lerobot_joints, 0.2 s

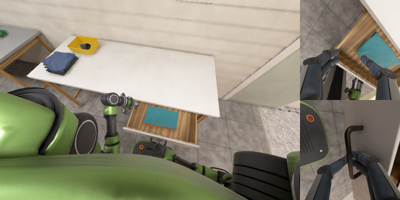R joints -78 -29 114 5 -87 77, 191 -35 701, 57 0 -82, 82 0 57, 0, tips 0 -5 143, 12 2 145, -12 2 144. L joints 16 -19 139 40 -99 125, 352 217 892, 4 -4 -100, 60 -80 5, 52, tips 0 35 146, 12 -34 147, -12 -34 147. Torso joints 596. Base. Camera 94 15 1583, 47 11 -88, 22 -97 0
{"right_j1.pos": -77.6, "right_j2.pos": -28.7, "right_j3.pos": 114.0, "right_j4.pos": 5.0, "right_j5.pos": -86.6, "right_j6.pos": 77.2, "right_grip.pos": 0, "right_thumb_x.pos": 0.0, "right_thumb_y.pos": -5.1, "right_thumb_z.pos": 143.3, "right_index_x.pos": 11.5, "right_index_y.pos": 1.9, "right_index_z.pos": 144.5, "right_middle_x.pos": -11.5, "right_middle_y.pos": 1.9, "right_middle_z.pos": 144.5, "left_j1.pos": 15.6, "left_j2.pos": -18.7, "left_j3.pos": 139.2, "left_j4.pos": 40.1, "left_j5.pos": -98.9, "left_j6.pos": 125.5, "left_grip.pos": 41, "left_thumb_x.pos": 0.0, "left_thumb_y.pos": 35.0, "left_thumb_z.pos": 145.5, "left_index_x.pos": 11.5, "left_index_y.pos": -34.0, "left_index_z.pos": 146.7, "left_middle_x.pos": -11.5, "left_middle_y.pos": -33.8, "left_middle_z.pos": 147.1, "t1.pos": 595.8, "forward.pos": 0.0, "left.pos": 0.0, "turn_left.pos": 0.0}

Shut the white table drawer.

{"right_j1.pos": -71.3, "right_j2.pos": -28.0, "right_j3.pos": 113.7, "right_j4.pos": 3.6, "right_j5.pos": -86.8, "right_j6.pos": 70.9, "right_grip.pos": 0, "right_thumb_x.pos": 0.0, "right_thumb_y.pos": 11.8, "right_thumb_z.pos": 134.3, "right_index_x.pos": 11.5, "right_index_y.pos": -7.5, "right_index_z.pos": 138.5, "right_middle_x.pos": -11.5, "right_middle_y.pos": -7.5, "right_middle_z.pos": 138.4, "left_j1.pos": 15.6, "left_j2.pos": -18.7, "left_j3.pos": 139.2, "left_j4.pos": 40.1, "left_j5.pos": -98.8, "left_j6.pos": 125.4, "left_grip.pos": 41, "left_thumb_x.pos": 0.0, "left_thumb_y.pos": 35.2, "left_thumb_z.pos": 145.5, "left_index_x.pos": 11.5, "left_index_y.pos": -34.1, "left_index_z.pos": 146.6, "left_middle_x.pos": -11.5, "left_middle_y.pos": -33.9, "left_middle_z.pos": 147.0, "t1.pos": 596.1, "forward.pos": 0.0, "left.pos": 0.0, "turn_left.pos": 0.0}
